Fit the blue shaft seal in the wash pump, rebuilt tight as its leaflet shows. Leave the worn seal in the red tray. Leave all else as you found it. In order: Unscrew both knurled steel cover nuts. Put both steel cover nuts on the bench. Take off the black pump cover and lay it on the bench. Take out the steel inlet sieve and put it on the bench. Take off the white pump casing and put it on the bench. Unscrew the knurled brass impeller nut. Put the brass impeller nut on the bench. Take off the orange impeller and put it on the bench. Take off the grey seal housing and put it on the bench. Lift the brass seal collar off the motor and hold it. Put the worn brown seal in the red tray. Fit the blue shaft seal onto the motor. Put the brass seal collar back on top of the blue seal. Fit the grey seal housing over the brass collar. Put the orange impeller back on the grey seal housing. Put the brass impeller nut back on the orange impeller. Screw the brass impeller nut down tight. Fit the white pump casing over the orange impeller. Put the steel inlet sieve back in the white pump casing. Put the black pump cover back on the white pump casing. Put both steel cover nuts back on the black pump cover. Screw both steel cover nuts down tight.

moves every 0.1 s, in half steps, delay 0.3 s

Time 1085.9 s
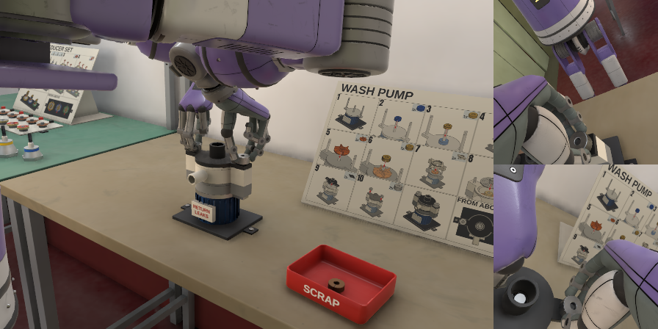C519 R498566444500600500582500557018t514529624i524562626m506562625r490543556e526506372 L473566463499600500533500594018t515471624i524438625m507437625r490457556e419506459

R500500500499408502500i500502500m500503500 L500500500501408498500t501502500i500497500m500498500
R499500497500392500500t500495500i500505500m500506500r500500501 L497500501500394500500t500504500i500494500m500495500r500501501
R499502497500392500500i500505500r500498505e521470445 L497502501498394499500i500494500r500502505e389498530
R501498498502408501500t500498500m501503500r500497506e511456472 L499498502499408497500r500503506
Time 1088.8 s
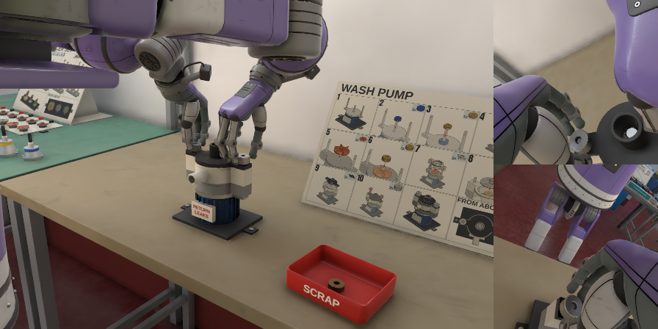C519 R498566444500600500421500439031t515524624i524570626m506570626r490540566e510505393 L473566463500600500472500404031t515476624i524430625m506431625r490460566e396510467

R500500500502506501500t500506499i500499499m500499499 L500500500500506500500t500497500i500505500m500504500
R500500500502510501500t501505499i499497499m500497499 L500500500500510500500t500496500i499500500m500499500e491490504
R500500500500522500500t501510497i499495498m499495497r500500498 L498502499500520500500t500497499i499502499m500501499
R500500500500536500500t502514496i499492498m499492497r500500497 L498502499500536500500t501492498i499504499m500504499r500499498
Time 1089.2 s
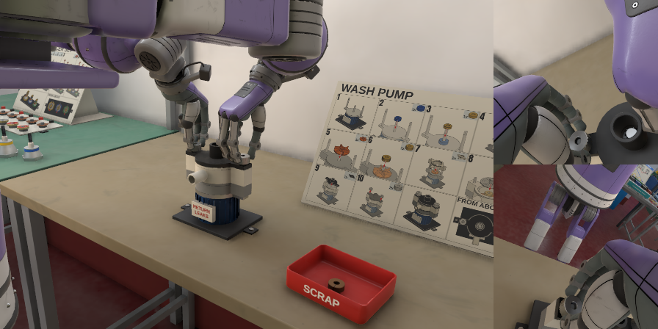C519 R498566444500600500420500440020t515528625i524563626m507563626r490540566e511505392 L473566463500600500471500404021t515472624i524436626m507435625r490460566e395510467

R500500500500566500500t502514496r500500497e547498448 L500502500500566500500t501487496i499508498m499507498r500500497
R500500500500594500500t502515496i499491498m500492498r500500497 L500500500500594500500r500500497
R501500498500604500500r500500497e568494407 L498500499498606499500t500487496i499508498m500506498r500500497e426472509
R501500498502604501500m500493497r500500497 L498502499497606501500r500500497
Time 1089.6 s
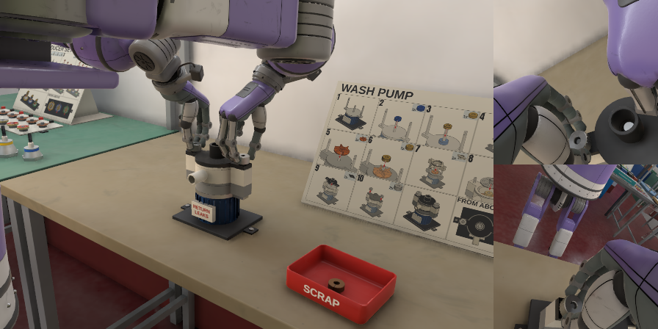C519 R498566445500600500409501458018t514530625i524563625m506562625r490540564e517505386 L473566463500600500451500413019t516470624i524437626m506436625r490459565e389508469

R500500500501594503500 L498502499498594499500r500500497e470460504
R502500501501580503500t503515495r500501497 L498500499498580499500r500500497
R502500501502574501500e524470449 L499500502498574499500
R501500498503570499500 L499500502498570499500t500488497r500499498
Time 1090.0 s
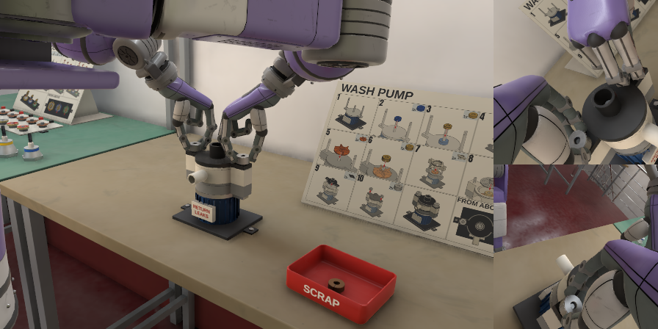C519 R498566444501600499405501531017t514530625i525562626m506562626r490540560e529503368 L473566463499600500405499469018t516470624i524438626m506436625r490460561e378501470

R501500498500566500500r500501498e510450474 L500500500500566500500
R500500500500564500500 L500500500500564500500
R500500500500562500500e502458492 L500500500498564499500r500499499e531520499
R499500497500562500500e504492489 L500500500498564499500
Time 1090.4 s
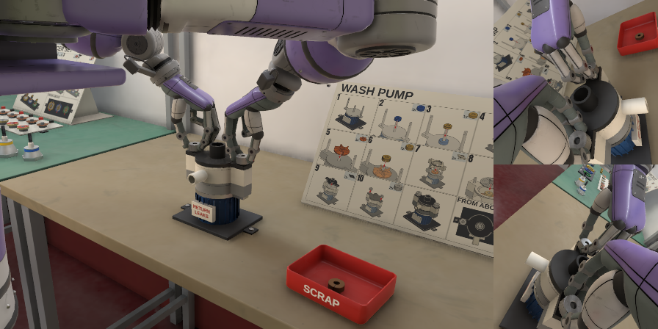C519 R498566444501600500434500575017t514530624i525562626m506562625r490541557e533496359 L473566463499600500402500522018t515470624i524438626m506436625r490459558e379499470

R498500499499562502500e506528485 L500500500500562500500
R500500500500564500500e502552488 L500500500501562498500i499507498r500499499
R500500500500580500500e497560501 L500500500503578499500
R500500500500600500500t505515496i498492497r500501500 L500502500502598501500
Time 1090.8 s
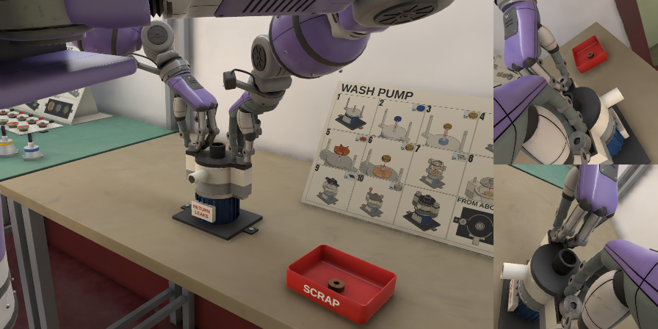C519 R498566444500600499474501596017t514530624i525562626m506562625r490542556e534493357 L473566463500600499422500563018t515470624i524438626m506436625r490458557e387504470

R502500501500610500500 L500502500501610503500
R502500501500610500500e469528572 L501500498500610500500
R500500500499592497500 L501500498500590500500
R500498500499570497500 L501500498502568501500
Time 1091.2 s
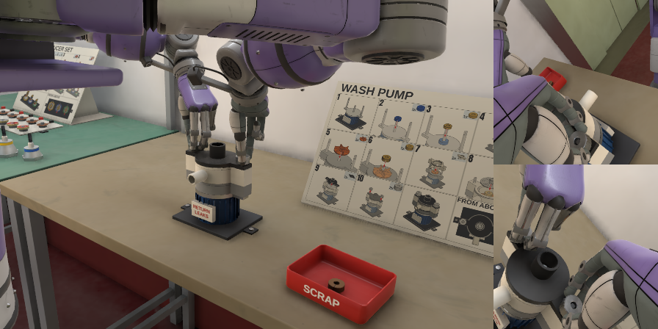C519 R498566444499600500535501594017t515530624i524562626m506562625r490543556e532503361 L473566463500600500473500596018t515470624i524438626m506436625r490457556e405506465

R500498500498540499500m500495499 L501500498503538502500
hold
hold
R500500500498496499500t502513497i498494498m500496498 L500500500502496501500t499489497i499504498m500504498
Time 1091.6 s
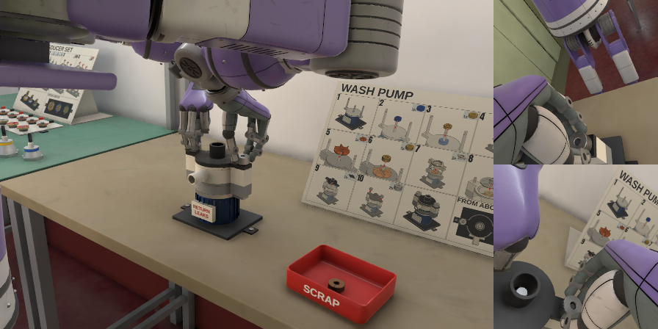C519 R498566444499600501581500558018t515529624i524562625m506561625r490543556e526507372 L473566463500600499531501595018t515471624i524439626m506437625r490457556e419506459

R500500500498490499500t501505499i499498499m500498499 L500500500500492500500t500496499i500502499m500502499
R500500500500482500500t500499500i500501500m500501500 L500500500500480500500t500501500i500499500m500499500e485494510
R500500500500468500500t500499500 L500500500500466500500t500501500m500499500
R500500500500436500500t500499500i500501500m500502500e526480453 L500502500502436501500t500502500i500498500m500498500
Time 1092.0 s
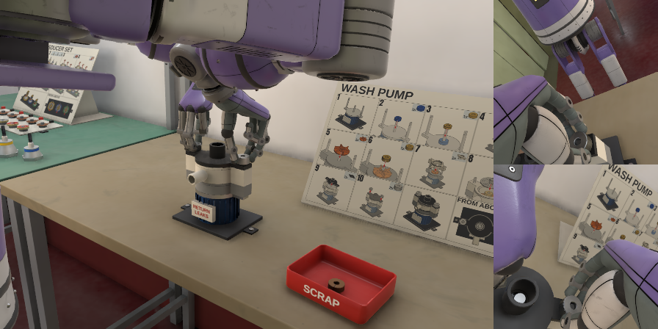C519 R498566444500600500581500558018t515529625i524563625m506561625r490543556e526507372 L473566463500600500532500595019t515471624i524439625m507437625r490457556e419506459

R500500500500406500500t500498500i500502500m500503500 L500502500502406501500t501502500i500497500m500498500
R498500499499394502500t500495500i500505500m500507500r500500501 L499500502500394500500t501505500i500494500m500495500r500501501e387500538
R499500497499396502500i500505500m500507500r500499505e520468447 L499498502499394497500t500504500i499493500r500502505
R501500498502406501500t500498500m500504500e512458470 L499498502499404497500t500501500i499496500
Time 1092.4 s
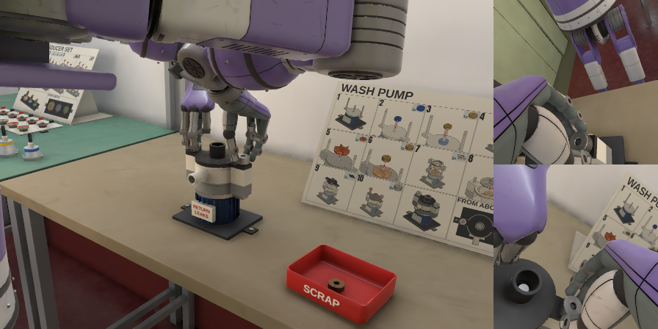C519 R499566445500600500557500582022t516527625i524564625m506563626r490543556e531504363 L473566463499600501498499600023t515473624i525436625m507435625r490457556e407506465

R502498501502418501500r500499505 L498500499499418497500r500501505
R502500501499428502500t500501500i500501500r500499505 L500500500499430497500r500501505
R503500502499432502500r500499504 L502500501500432500500m499498501r500501505e456466505
R502500501500432500500r500499503 L502500501500432500500
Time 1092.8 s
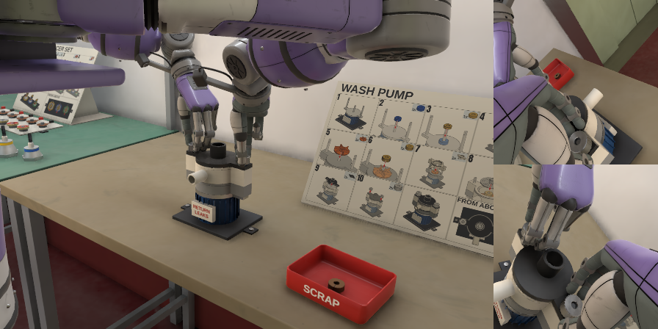C519 R498566444501600499482501598032t515523625i524569625m506570626r490542561e534496356 L473566463499600500428499569031t515477624i524430625m507432625r490459561e388504470

R502498501502430501500e492524518 L500500500500430500500
R498500499501432503500 L497500498500432500500
R497500501502432501500 L499498497498432499500e487484499
R498502499500434500500 L499502497498434499500e486526501
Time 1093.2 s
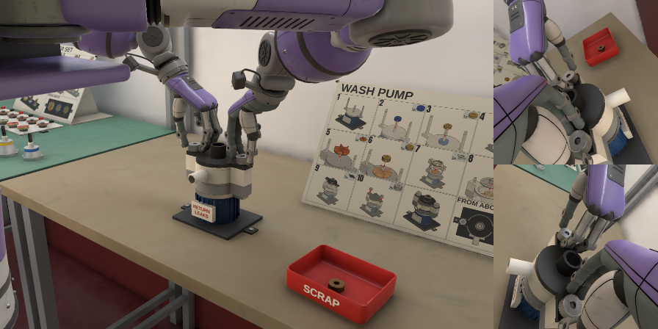C519 R499566444501600499443501582032t515523625i524570625m506570626r490540565e533498359 L473566463499600500405499532031t515476624i523430625m506430626r490460566e380497470

R500500500500430500500 L500502500500430500500e489556499
R500500500498416499500 L501500503502416501500
R500500500499402497500 L503498504503400499500
R499502502501392498500e435502599 L503498502501390498500
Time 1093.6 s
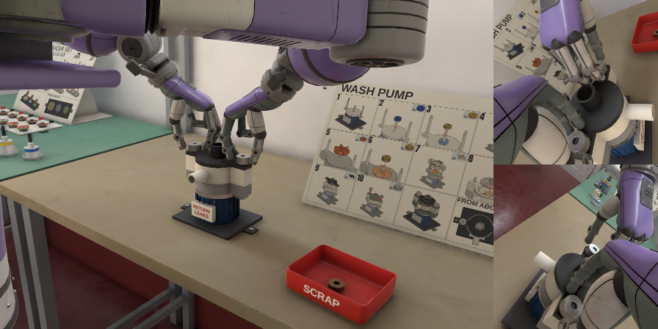C519 R498566444500600500408500539031t515523625i524570625m506569625r490540566e530504367 L473567462499600499403499477031t515476624i523430625m506430626r490460566e378500470

R502502501498394499500 L501498503501394498500
R500498500499410497500 L500500500502410501500
R500502500499434497500 L498502499501434503500
R503500499499464497500 L501500498501464503500
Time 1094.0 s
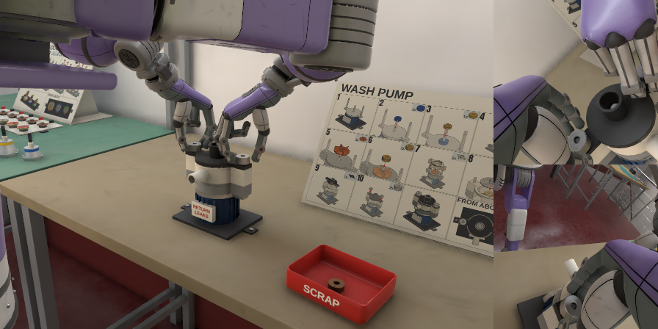C519 R498566445499600501403500475032t515523625i524570625m506570626r490540566e517505386 L473566463501600499437500423031t515476624i523430625m506430626r490460566e388507469

hold
R500500500499498497500 L500502500502498501500
hold
hold
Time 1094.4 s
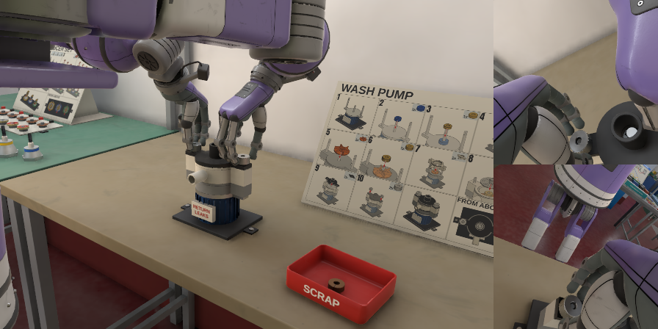C519 R498566444499600500421500439032t515523625i524570625m506570626r490540566e511505392 L473566463501600499472500404031t515476624i523430625m506430626r490460566e396510467

Rt500504500i500497500m500497500 Lt500497500i500503500m501504500
R502500501500502500500t500506500i500495500m500494500 Lt500495500i500505500m501506500
Rt499506500i500495500 L500500500500502500500t500495500i500505500m500506500
R500500500500504500500t499506500i500495500m500494500 L500500500500504500500t500495500i500505500m500506500
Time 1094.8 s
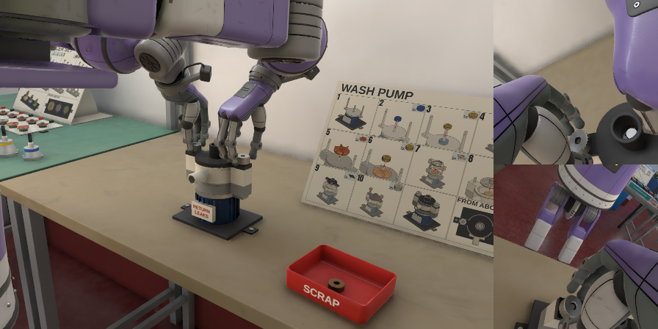C519 R498566444500600500421500439031t516524625i524570625m506570626r490540566e510505392 L473566463500600500472500404031t515476624i523430625m506430626r490460566e396510467

R498500499500506500500t500501500i500495500m500494500 L500500500500506500500t499496500i500505500m500501499
R500500500500510500500t500504499i500499500m500498499 L500500500500510500500t499501500i500503500
R500500500500520500500t501510497i499497499m500497498r500500499e517496486 L498500499500522500500t500495498i500502499m500505498
R500502500500536500500t501516495i499495498m500495497r500500497 L498500499500538500500t501490497i499504498m499507498r500500497
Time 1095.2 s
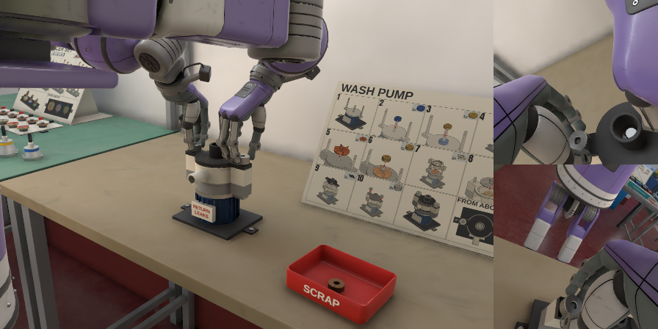C519 R498566445500600500420500440020t515529625i524564626m506564626r490540566e511505392 L473566463500600500470500404021t516471625i524436626m507436626r490460566e396509467

R500500500500566500500t502516495i499494498m500493497 L500500500499566502500t500488497i499505498m499507498e446480511
R501500498500594500500i499494498r500500497 L500500500499592502500t499488497i499506498r500500497
R501500498502606501500r500500497e569496406 L498500499498606499500t499487496m500507498r500500497
R500500500502604501500 L498500499498604499500t499486496i499506498r500500497e444468506
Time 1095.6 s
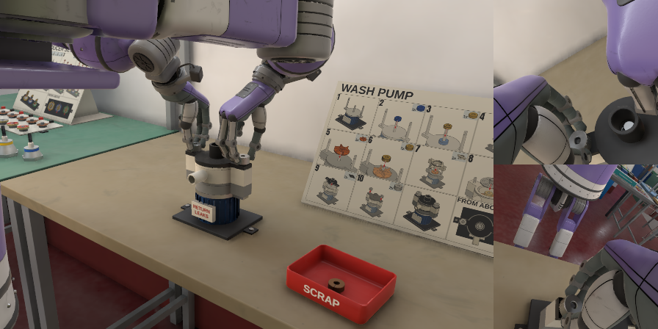C519 R498566445501600500409500458018t514530624i524564625m507563625r490540564e517505386 L473566463500600500451500413019t517470624i524437625m506437625r490460564e389508469

R500498500502592501500m499493497r500501497 L498500499498592499500r500500497e470458504
R500498500501578503500 L498500499498578499500i499507498m500508497r500499497
R500498500502572501500 L499500502498572499500
R500500500500570500500r500501498e517462461 L499500502498570499500
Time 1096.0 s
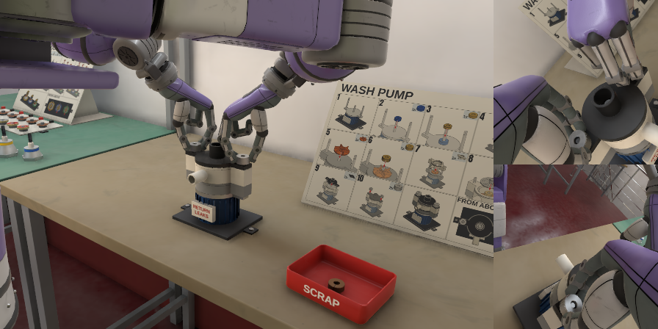C519 R499566444501600499405501531018t515531624i524564625m507563625r490540560e529503368 L473567463499600500405499468018t516470624i523437625m506437626r490460560e378501470

R500500500500566500500 L500500500498566499500r500499498
R500500500502564501500 L500500500500564500500e523516499
R500500500502564501500i499493498m500494498r500501499 L500500500500564500500
R498500499499564502500e502486492 L500500500500566500500r499499499
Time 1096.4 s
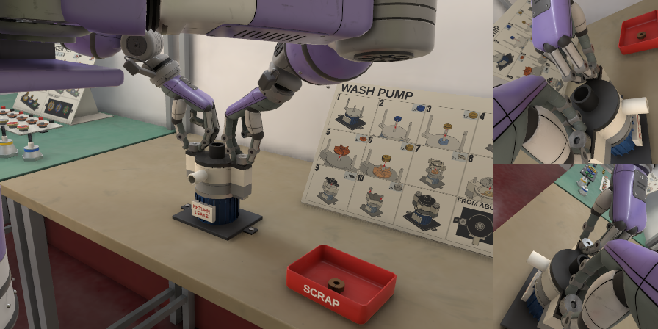C519 R499567444501600499433501575018t515531624i524564625m506563625r490542557e533496359 L473566463499600500402499520018t516470624i523437625m506437626r490459558e379499470

R497500501499562502500e504526489 L500500500498564499500
R499500502500564500500e502556488 L500500500500564500500
R500500500500582500500e496562503 L500500500500580500500
R502500501500600500500 L500500500502598501500
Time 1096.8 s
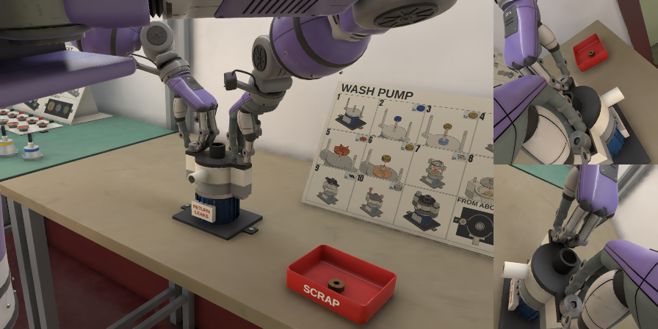C519 R498567444500600499473501596018t514531624i524564625m506563625r490543556e534494357 L473567463500600500422500562018t516470624i523438625m506437625r490458556e387504469

R501500503500608500500t504514496 L500500500500608500500t499488497i499505499m500507498e611500470
R501500503501608498500 L501500498502606501500t500487496i499506498m500507497
R501500503501594498500 L501500498502590501500t500486496
R500498500499572497500e471516557 L501500498502570501500
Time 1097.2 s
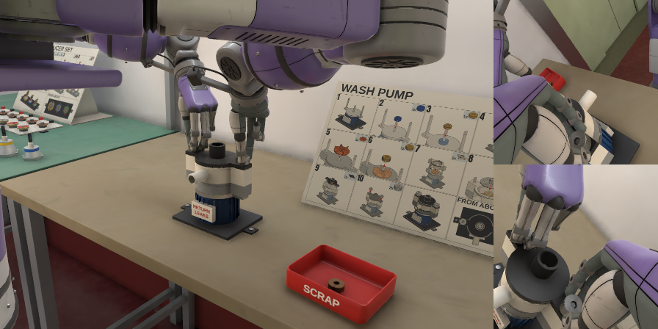C519 R498567444499600499534501594018t514530624i524563625m506563625r490543556e532504361 L473567463500600500473500596018t516470624i523438625m506437625r489457556e405506466

R500498500498540499500 L500498500502540501500i500504499m500506498
hold
hold
R502500501498496499500t503513497i499495499m500496498 L500500500502496501500t499488496m500505498
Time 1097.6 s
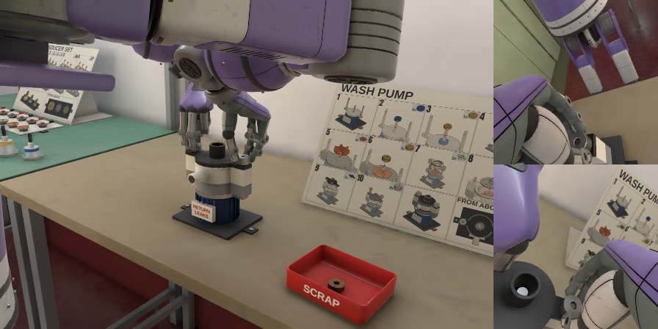C519 R498566444500600501581500558018t515530624i524563625m506562625r490543556e526508372 L473567463500600499532501595018t516471624i523439625m506438625r489457556e419506459

R502500501498492499500t501505499i499498499m500498499 L500500500502490501500t500495499i500501500m500502500
R502500501498482499500t500499500i500501500m500501500 L500500500502480501500t500501500i500499500m500499500
R500500500498466499500m500502500 L500500500502466501500t500501500i500498500m500499500
R500500500499436502500t500499500i500502500m500502500e525482452 L500502500500436500500t500501500i500498500m500498500e438498529
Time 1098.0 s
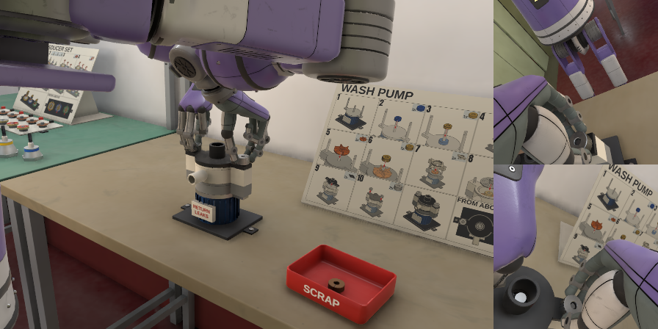C519 R498567444500600501582500558018t515529625i524563625m506562625r490543556e526508372 L473566463500600499533501594018t516471624i524439625m507438625r489457556e419506459

R501500498499406502500t500498500i500503500m500503500 L499502502500406500500t501502500i500497500m500498500
R501500498500396500500t500495500i500505500m500506500r500500501 L499500502500394500500t500504500i500495500m500494500r500500501
R501502498500394500500m500505500r500498505e520470447 L497500501501394498500i500495500r500501505e388494532
R501500498500408500500t500498499r500497506e513456473 L499498502501406498500t499501499
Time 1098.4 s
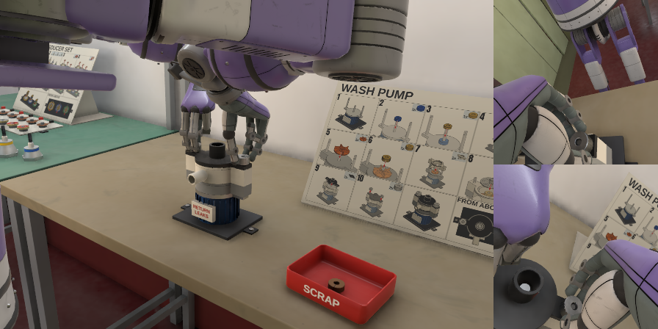C519 R498566445500600500557500582023t515527625i524565625m506565625r490543556e531504363 L473567463499600500498500600023t515473625i524436625m507435626r489457556e407506465

R503498499501420503500r500498506 L499498502499418497500t500500499r501501505
R502500501499430502500t500501500r500499505 L500500500499428497500t500499500m500499499r501501505
R503498502500432500500 L502500501501432498500r500501505e456466505
R503498502502432501500 L502500501500432500500r500501503
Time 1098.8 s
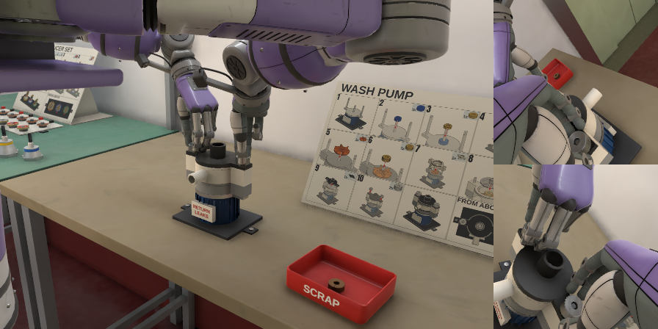C519 R498567444501600499489501599031t515523624i524569625m506570625r490540562e534497356 L473567463499600500432499574030t515476624i524431625m507431626r489458560e388504469

R502500501501432503500e493546512 L500500500500432500500
R500502500499432502500 L498500499498432499500
R498500499500432500500 L499498497498434499500e488482500
R499498502500434500500 L499500497500436500500e487520499
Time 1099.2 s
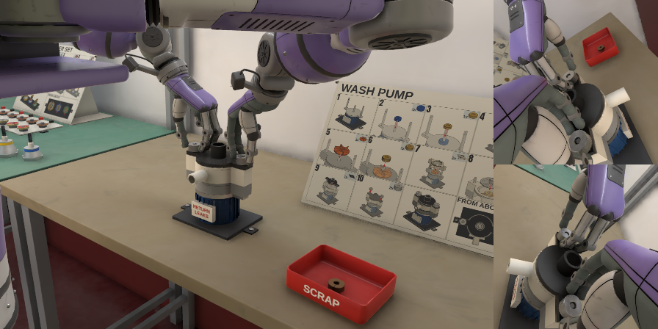C519 R499566444501600500443500582031t515524625i524569625m506570625r490540566e533500358 L473567463499600500405499532031t515476624i524431625m507430625r490460565e381496470

R499502502500432500500 L500502500500432500500e489552499
R500502500500418500500 L501500503500416500500e504560497
R500502500501404498500 L501498503501404498500
R499500502501394498500 L502498501503394499500
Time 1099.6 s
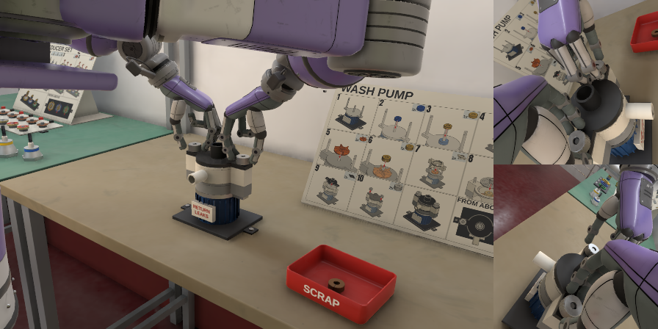C519 R499566444500600500408500539030t515524625i524569625m506569625r490540566e529506367 L473567462499600499402499478031t515476624i524431625m507430625r490460566e378499470

R500500500499392497500e428492597 L502498501502392501500e579526489
R500500500499408497500 L502500501502406501500
R502498501499430497500 L502500501502428501500
R501502498497462496500 L498502499501460503500
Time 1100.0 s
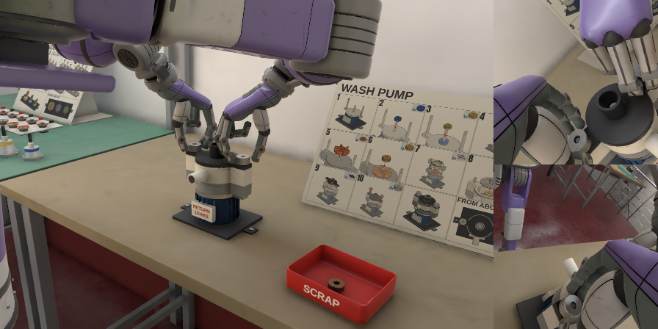C519 R498567444499600501403499477031t515524625i524569625m506570625r490540566e518507385 L473567463500600499434499425031t515476624i524431625m507430625r490460566e388507469

R502500501499486497500 Lt500501500
L500500500
hold
R500500500t500503500i500499500m500498500 L500502500500500500500t500498500i500502500m500501500
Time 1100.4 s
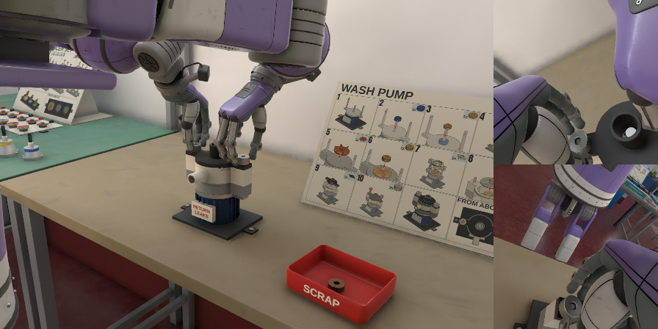C519 R498566444499600500421500439031t515524625i524569625m506570625r490540566e511506392 L473566463501600500472500404031t515476624i524431625m507430625r490460566e396510467

Rt500505500i500496500m500495500 Lt500495500i500504500m500504500
Rt500505500 Li500504500
Rt500505500i500496500m500495500 L500500500500502500500t500495500i500504500m500504500
R500500500500502500500t500500499i500496500m500495500 L500500500500504500500t500496500i500504500m500504500
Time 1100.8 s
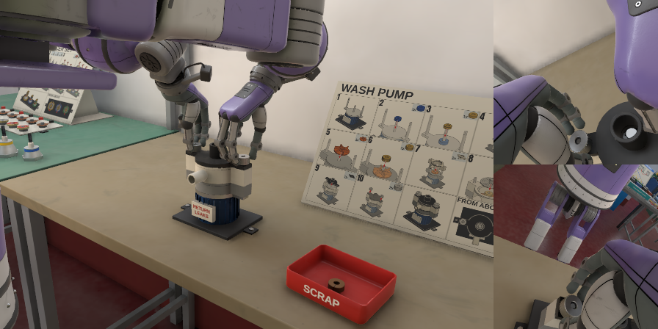C519 R498566445500600500421500439028t515526625i524569625m506569625r490540566e511506392 L473567463500600500472500404029t515475624i524432625m507430625r490460566e396510467

R500500500500506500500t500499500i500496500m500495500 L500500500500506500500t500501500i500505500m500504500
R500502500500510500500t500506499i499499500m500498499 L500500500500510500500t500499500i499500500m499500500
R500500500500520500500t502518495i499495498m500495497r500501498e517496486 L500500500500520500500t500489497i499504498m499503498e485488506
R500500500500534500500t503527491i498490497m499490495r500500497 L500500500500534500500t501478493i498509497m499508497r500500497
